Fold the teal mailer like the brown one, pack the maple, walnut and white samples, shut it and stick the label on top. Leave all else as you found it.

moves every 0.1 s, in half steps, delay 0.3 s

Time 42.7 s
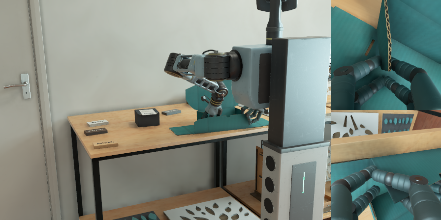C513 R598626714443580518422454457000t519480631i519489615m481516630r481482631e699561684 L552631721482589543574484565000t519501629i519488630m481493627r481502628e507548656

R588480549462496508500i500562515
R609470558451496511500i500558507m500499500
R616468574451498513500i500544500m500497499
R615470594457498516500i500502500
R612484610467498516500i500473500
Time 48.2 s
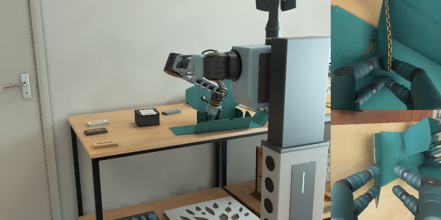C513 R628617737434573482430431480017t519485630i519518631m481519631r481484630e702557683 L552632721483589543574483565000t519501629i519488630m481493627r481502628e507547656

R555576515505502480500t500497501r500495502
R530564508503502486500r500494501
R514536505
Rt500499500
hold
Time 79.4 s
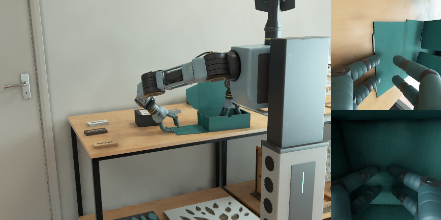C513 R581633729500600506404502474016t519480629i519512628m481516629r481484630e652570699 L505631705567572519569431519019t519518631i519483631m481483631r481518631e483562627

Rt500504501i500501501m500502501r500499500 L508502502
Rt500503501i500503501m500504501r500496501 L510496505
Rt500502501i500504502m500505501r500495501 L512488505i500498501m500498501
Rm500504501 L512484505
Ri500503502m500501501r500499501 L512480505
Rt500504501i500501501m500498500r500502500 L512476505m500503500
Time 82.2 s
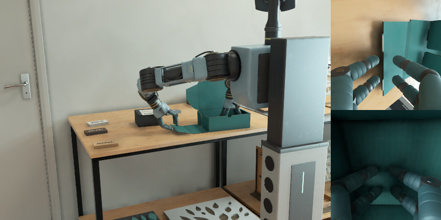C513 R581633729500600506404502474016t519480629i519512628m481514629r481486629e652570699 L503628705556582515579442522020t519518631i519482631m481482631r481518631e481558625

L554466505502500496500t500509500i500491501m500491501r500508500e492480492
Rt500502501i500503502r500501500 L553428491504498492500i500492500m500492500
Rt500504501i500501501m500498499r500503499 L557394479509496484500
Ri500500501m500496499r500505499 L572378470509496478500
L598374467512496471500
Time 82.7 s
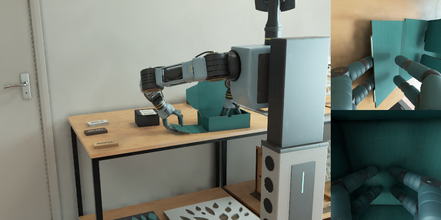C513 R581633729500600506404502474016t519480629i519512628m481515629r481484629e652570699 L510629706556581516579442521029t519523631i519478632m481478631r481522632e482558626

Rm500498500r500502500 L622382470514498465500
Ri500502501m500501500r500499500 L639406475514498461500i500501500
Rt500502501i500503502m500503501r500497501 L643434484514498459500m500502500e499506490
Ri500504502m500504501r500496501 L627468493512498461500
Rt500501501i500505502m500504501r500496501 L596496499510498462500i500501500
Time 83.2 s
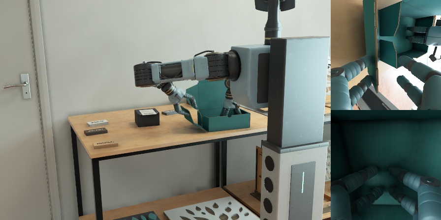C513 R581633729500600506404502474015t519480629i519512628m481512628r481488629e652569699 L531602700569568525566427518038t519527631i519472631m481472631r481526631e476551613

Rt500501502m500503501 L544530498507498474500
Rm500501500 L496556494503498488500i500501500
Rt500502502i500502502m500498500r500501500 L467582488500496508500
Rt500502501 L459594488497494524500t500499500i500501500
L480582495494494534500i500499500
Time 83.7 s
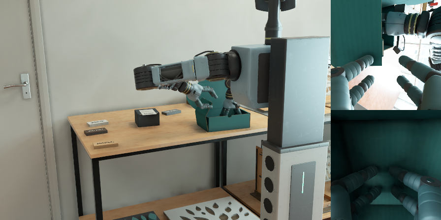C513 R581633729500600506404502474016t519480629i519512628m481516630r481484630e652569699 L551598698582548530546412512037t519527631i519474631m481474631r481526631e477556613

Rt500502501i500503502m500501500 L506558504492494540500
Rt500501501i500505502r500498500 L523534511489496552500
Ri500506502m500503501r500497501 L529522512487496565500e518436583
Rt500500502m500503501 L525518511482496579500e529424600
Rt500501501m500501500r500499500 L519518511481496587500t500499500e550426621
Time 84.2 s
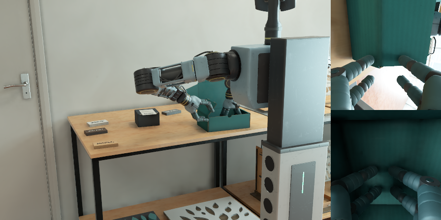C513 R581633729500600506404502474015t519480629i519512628m481515630r481485630e652569699 L547615697571563531561423517037t519527631i519474631m481474631r481526631e477555616

Ri500504502m500499500r500501500 L515522511481496589500
L511530511483498587500
Rt500502501i500503501r500502499 L507538510486498575500
Rm500498499r500502499 L505546510487498559500m500505500r500494500
L499548510492498538500
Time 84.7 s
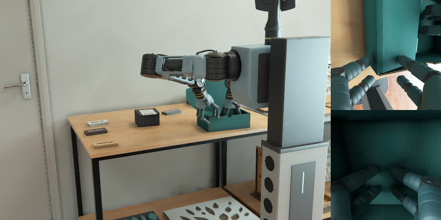C513 R581633729500600506404502474016t519480629i519512628m481516630r481483630e652570699 L551620698524595522592471525036t519526631i519473631m481474631r481526631e488542639

L493544510495500518500m500505500r500494500
Rt500502502i500501502r500502500 L490534505m500505500r500494500
Rm500499500 L490524501500500498500m500505500r500494500
Rt500503501i500501501 L490514499502500494500m500505500r500494500
Rt500502501i500502501r500499500 L490510499502500494500m500505500r500494500
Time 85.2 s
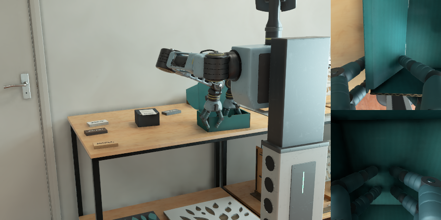C513 R581633729500600506404501474016t519481628i519513628m481515629r481485629e652570699 L551628700491598516596504527037t519526631i519473631m481478631r481521631e499542651

Rt500501502i500503502m500502501r500498501 L490506499502500492500m500505500r500494500
Rt500500502i500504502m500503501r500497501 L490504497503500490500m500505500r500494500
Ri500505502m500503501r500497501 L490502497503500488500m500505500r500494500
Rt500499502m500503501r500497501 L490500497503500488500m500505500r500494500
Ri500506503m500503501 L490500499503500490500m500505500r500495500
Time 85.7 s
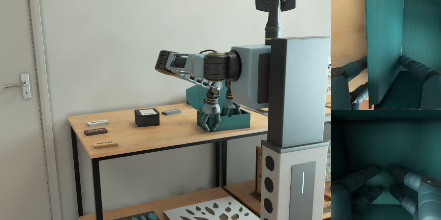C513 R581633729500600506404502474015t519481629i519513628m481514629r481486629e652570699 L549631700494598517596501527037t519526631i519473631m481485631r481513632e497544650

Rr500498501 L490500499503500490500t500499500m500505500
Rr500498500 L494500500503500488500m500505500
L496500500503500488500t500490497i500513497m500512494r500487493
Rt500498502i500507503 L496500500503500488500t500480494i500526491m500523486r500475484
L496498502503500488500t500474490i500534484m500531477r500467475
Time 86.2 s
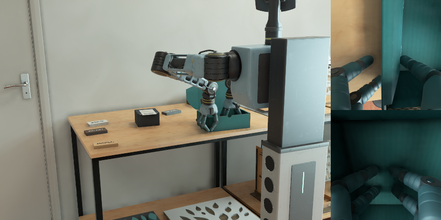C513 R581633729500600506404501474015t519481629i519513628m481517630r481483631e652570699 L548631699503598519596492526039t519528632i519473631m481492632r481506632e492545645

Rt500499502i500506502m500501500 L494498502503498488500t500477491i500524487m500530478r500468476
Ri500505502r500501500 L494498500503498488500t500476490i500521489m500531478r500467476
Rt500500502 L494492500505498488500t500479492i500521489m500532478r500466476
Rm500499500r500502499 L498486500505500488500i500521489
Rt500500501i500504502 L500482502t500488495i500521488m500534477r500464475
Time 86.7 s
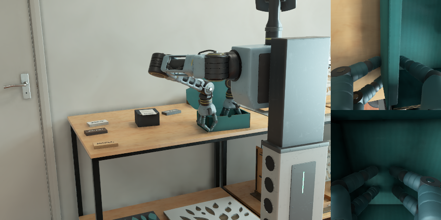C513 R581633729500600506404501474015t519481629i519513628m481517630r481481631e652570699 L548631699511597521595484526016t519521630i519488627m481494630r481504631e490546642

Ri500505502 L500482502i500521488
L500484502t500488495m500535476
Rt500502501i500504502r500501500 Lt500487494i500522487m500536475
Rt500504501i500503502m500498500r500503500 L500496502t500486494
Ri500502501m500497499r500504499 L500496500
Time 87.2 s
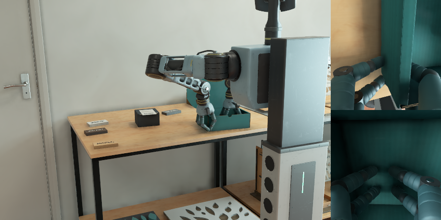C513 R581633729500600506404501474015t519480629i519511628m481516630r481483630e652570700 L547630699517596522594477526004t518512628i519492627m481494631r481503632e487546639

L500500500
Ri500502502m500499500 L500504500e502498502
Rt500502501i500503502m500501501r500499500 Li500523486m500537474e502500502
Ri500504502m500502501r500498501 L500500502502500500500
Rt500501501m500502501r500497501 L500498500
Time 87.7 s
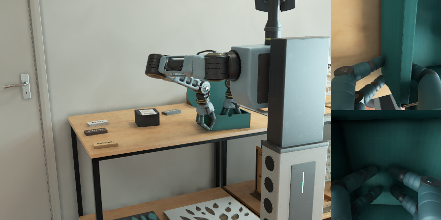C513 R581633729500600506404502474015t519480629i519512627m481514629r481486629e652569700 L547629699517596522594477526004t518512629i519492627m481494632r481503632e487546639

Ri500505503m500503501r500497501
Rt500500502i500506503
Rr500498501
R500514498
R500488498r500499500 L500498502
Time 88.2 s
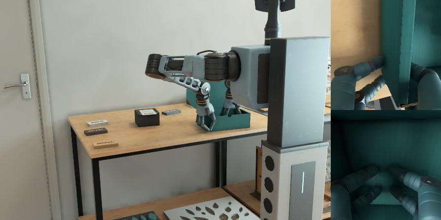C513 R581633729500600506404502474015t519480629i519512628m481515630r481484630e652570700 L547630699517596523594477526004t518512628i519492627m481495632r481504632e487546639

R496456496 L500500502
R494418496i500505502m500502500r500499500 L502502500
R488400491504490502500t500506498i500494498m500492497r500509497 L502504494
R477406485502472502500t500513496i500482493m500481493r500519493 L502504494
R471430484502460502500t500502500i500497500m500498500r500502500 L500506496
R479460489500470502500t500506499i500491497m500492498r500508498
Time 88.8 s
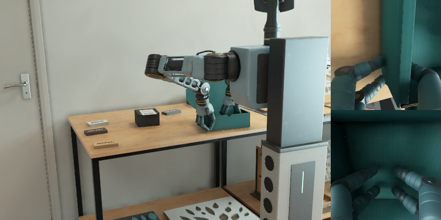C513 R580627729499600506403501474021t519480631i519517630m481517630r481482630e653568700 L547631700517596523594477526003t518512629i519493627m481495632r481504632e487546639

R490484495t500495503i500509504m500509504r500491504
hold
hold
L500492498
hold
